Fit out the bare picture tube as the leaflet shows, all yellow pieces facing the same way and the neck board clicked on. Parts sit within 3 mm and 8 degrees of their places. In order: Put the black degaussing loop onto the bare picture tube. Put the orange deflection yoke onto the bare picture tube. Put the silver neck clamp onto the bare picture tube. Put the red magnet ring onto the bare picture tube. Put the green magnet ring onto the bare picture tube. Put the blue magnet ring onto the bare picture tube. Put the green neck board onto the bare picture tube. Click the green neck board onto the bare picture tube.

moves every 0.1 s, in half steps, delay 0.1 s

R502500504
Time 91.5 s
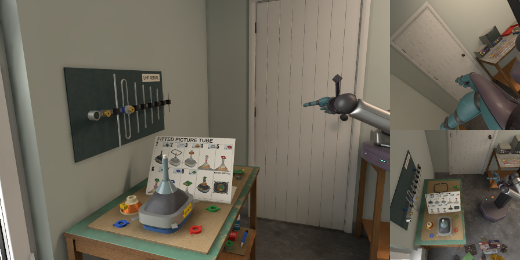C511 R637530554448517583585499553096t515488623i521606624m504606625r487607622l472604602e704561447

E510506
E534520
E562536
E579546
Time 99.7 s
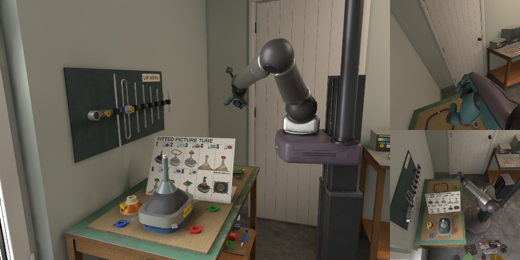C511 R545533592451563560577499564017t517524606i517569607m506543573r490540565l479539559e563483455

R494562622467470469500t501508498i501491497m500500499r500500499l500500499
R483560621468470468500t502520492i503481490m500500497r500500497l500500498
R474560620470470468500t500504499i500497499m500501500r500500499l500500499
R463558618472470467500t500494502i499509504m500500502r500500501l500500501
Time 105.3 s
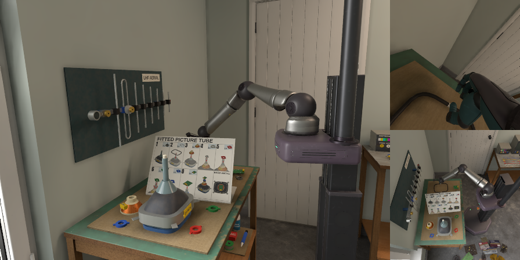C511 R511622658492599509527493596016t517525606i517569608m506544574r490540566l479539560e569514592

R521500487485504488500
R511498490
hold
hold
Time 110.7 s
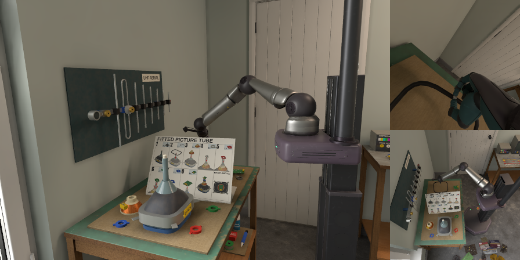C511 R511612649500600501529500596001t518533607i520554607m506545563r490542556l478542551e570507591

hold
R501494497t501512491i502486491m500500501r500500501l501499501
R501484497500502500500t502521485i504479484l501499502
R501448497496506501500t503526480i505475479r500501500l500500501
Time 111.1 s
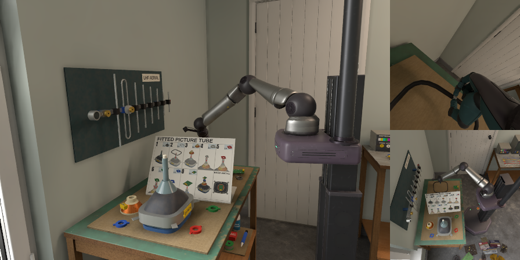C511 R511612649500600501529500596001t518533607i520554607m506545563r490542556l478542551e570507591

R501408497494512502500t503527479i506473478m500500499
R501374496489522504500t504529477
R497352492487528504500t503529476l500500499
R494344489484536508500t503529475
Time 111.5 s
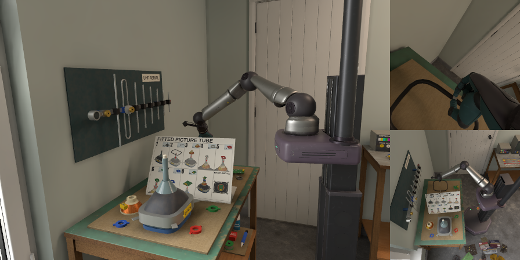C511 R511602649499600498534502594001t518533609i519553607m506545563r490543557l478542552e572501590

R493340485480540511500
R491342480479544513500
R489344474477546514500
R484350465478548516500
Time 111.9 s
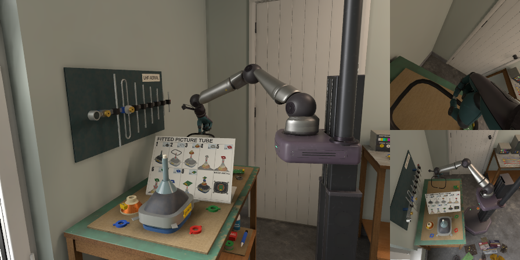C511 R510579647493599491552511585000t518534609i519553607m506545563r490543556l478542551e575492587

R480356458480548515500
R474364447480548517500
R469374437483548518500
R462388424483550520500
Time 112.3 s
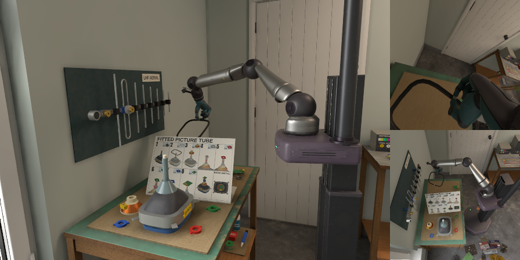C511 R507557642482597483569524568000t518534609i519553607m506545563r490543556l478542551e574487584

R456402411484550522500
R450422399486550521500
R447440389487548523500
R445462379489548523500
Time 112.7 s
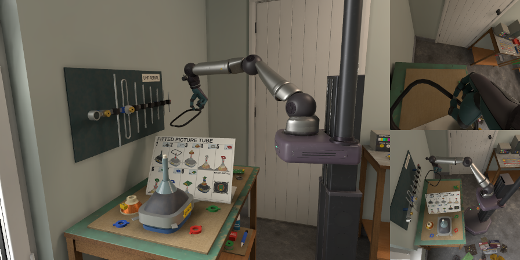C511 R499541630467593483581537546000t518534609i519553607m506545563r490543556l478542551e573482580

R445476373491548524500
R448486368491548524500
R451494364494548525500
R454498359494548527500
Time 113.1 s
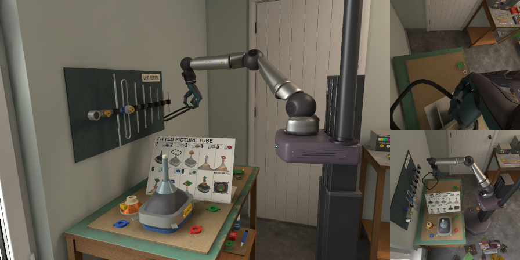C511 R490536612453587488584549523000t518534609i519553607m506545563r490543556l478542551e574476576

R459500356496550527500t503529474i506474479r500500499
R463502350498550526500
R466504345500550525500
R471508341502548525500
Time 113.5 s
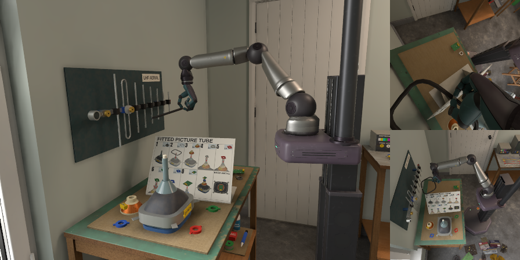C511 R482536591440580501580560501000t518534609i519553608m506545563r490543556l478542551e577469571

R474510338502546525500
R482514337504544524500
R486516336503540522500
R493522338503530516500
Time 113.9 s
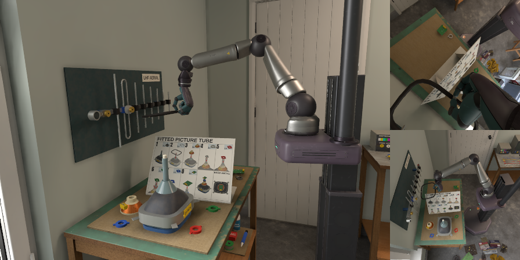C511 R477538568433572518570569483000t518534609i519553608m506545563r490543556l478542551e577462562

R498526341
R506532344t503529473
R511536347501504504500
R516542350
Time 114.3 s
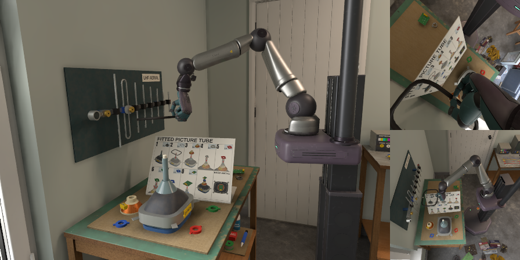C511 R476541544431567527563574476000t518534609i519553608m506545563r490543556l478542551e574457552

R520550350
R522558356
R526568361
R528580369
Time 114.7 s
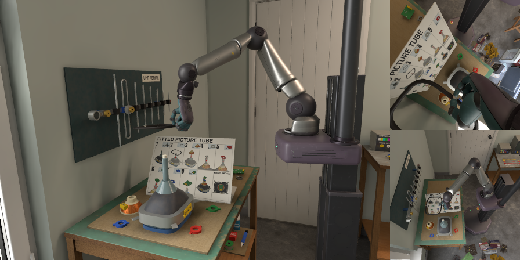C511 R478549522431567529562575475000t518534609i519554608m506545563r490543556l478542551e567457545

R529590377
R528602388
R528614400
R527626415
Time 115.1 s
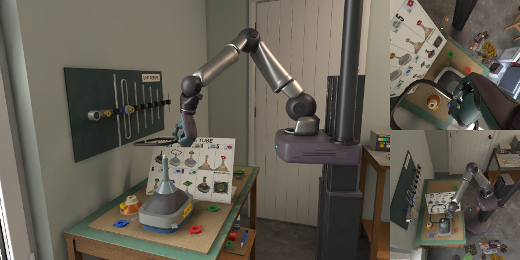C511 R481562503431567529562575475000t518534609i519554608m506545563r490543556l478542551e558460537

R523636429
R518642446t502528472i506474480
R517642461
R513630475
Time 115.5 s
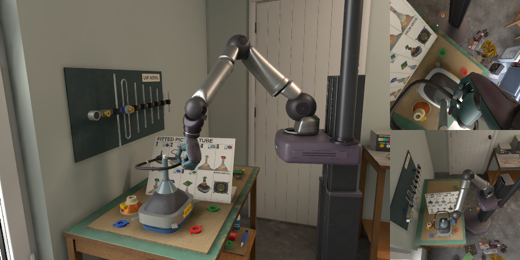C511 R484582491431567529562575475000t518534609i519554608m506545563r490543556l478542551e546469529

R510608486
R506572494
hold
R504514501t502527475i506473478
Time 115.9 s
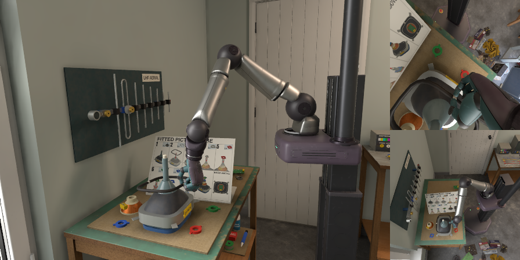C511 R486600487431567529562575475000t518535607i519554609m506545563r490543556l478542551e537478523

hold
hold
R503498501
hold
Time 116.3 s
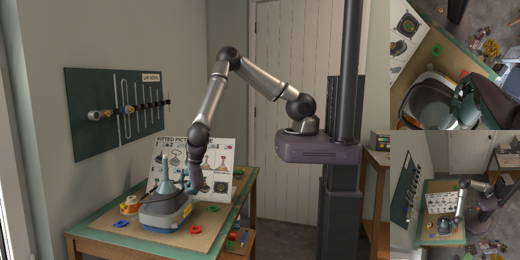C511 R486602487431567528562575475000t517537606i519555609m506545563r490543556l478542551e536479522

hold
R501498504
Rt503525477
R501498504
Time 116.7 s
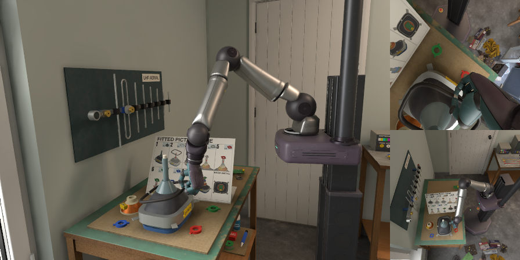C511 R486602487431567528562574475000t517537606i519555609m506545563r490543556l478542551e536479522

hold
hold
R503498501504504507500
R504500501509508514500
R506502500513512519500
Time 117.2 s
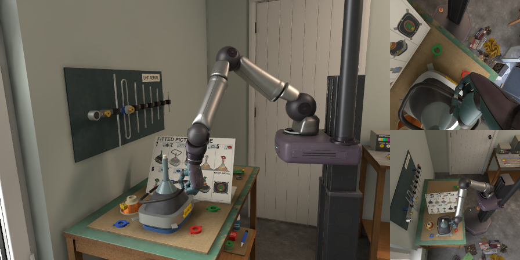C511 R486602488431566529561575476000t517537606i519555609m506545563r490543556l478542551e536479522

R506504500516512522500
R506504500516514522500i506472476
R504504501516512522500
R504504501512510517500
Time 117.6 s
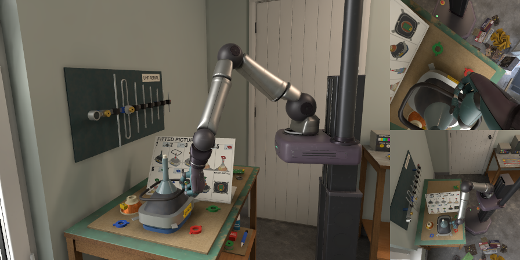C511 R486602488427556539551583478000t517537606i519555609m506545563r490543556l478542551e536478513

R503508501
R504518501503504503500
R504530501499502498500
R506542500499500496500
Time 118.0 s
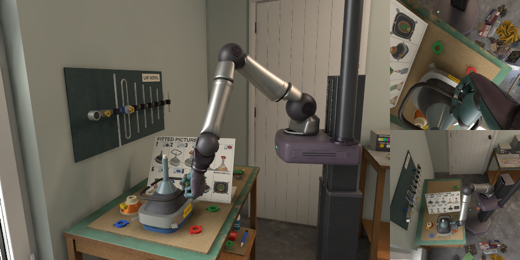C511 R486604488425550543546586480000t517537606i519555609m506545563r490543556l478542551e536478506

R506548500499500496500
R506548500
R504544501t504525478
R503534501
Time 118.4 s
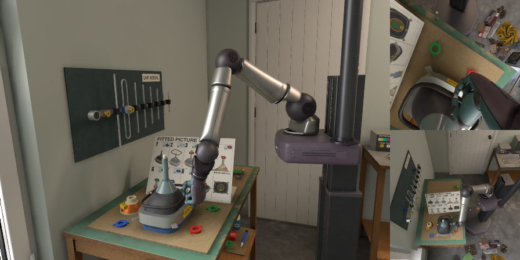C511 R487611488426552543548585479000t517537606i519555609m506545563r490543556l478542551e533483505

R503526501
R503516501
hold
R503504501
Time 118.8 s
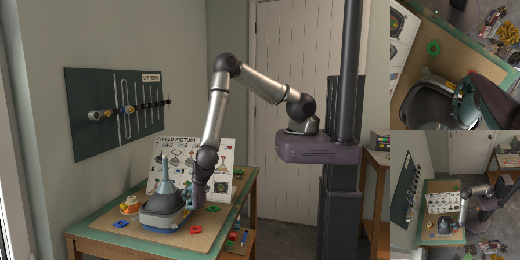C511 R487615488427552543548585479000t517537606i519554609m506545563r490543556l478542551e531487503

R501502502
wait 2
R501502502498500501500t501514491i503484490
Rt499500500i500499500
Rt500498500i500502500
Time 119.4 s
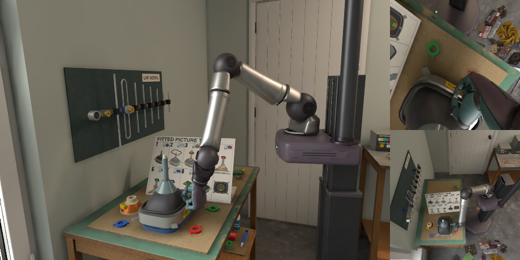C511 R487616487427552543548585479000t517536606i519554609m506545563r490543556l478542551e531487503

Rt501496499i500504500
Rt501492498i499512499m500499503r500499502l500499501
Rt500490499i498515499m500500506r500497503l501498505
Rt500495500i498515500m500500506r500498506l501499504
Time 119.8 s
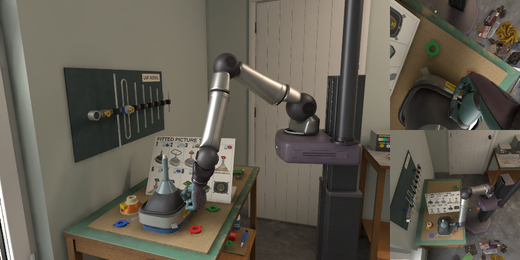C511 R487616487427553543548585478004t517531606i519557607m506544563r490543556l478541551e531487503

Rt500500501i498511500m500500506r500499504l501498504
R503498501i499502500m500500505l501499504
R504496501t500502500i500496501m500500504r500500502l500499504
R506496500r500500502
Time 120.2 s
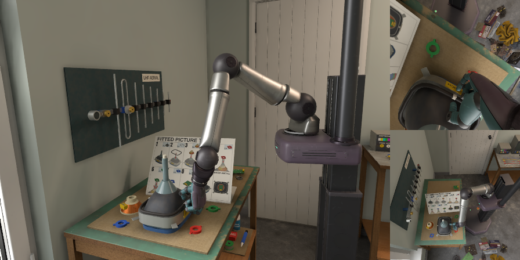C511 R487616488426553543548585478016t517527607i517572607m506544571r490540561l479539556e531487503

R508494499i500496501r500500502
R510490499i500497500m500500501r500500502
R517486494r500500502l501500501
R528474489r500500502
